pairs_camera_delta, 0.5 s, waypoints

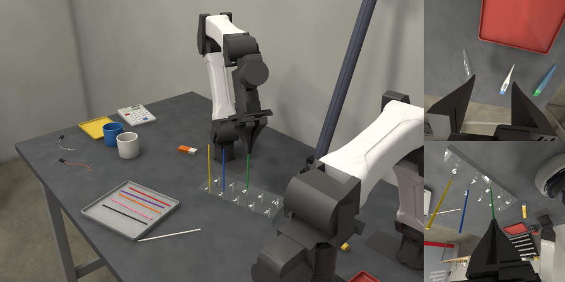R 92 21 1037, 14 99 1, 96 -13 23, 3. L 178 269 651, 5 86 51, 62 37 -69, 75. Camera 655, -2 -88 -47

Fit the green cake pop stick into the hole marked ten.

R: position x=+23 y=-21 z=-30 rotation rx=+0.0 ry=-3.3 rz=-1.8 grip=-3
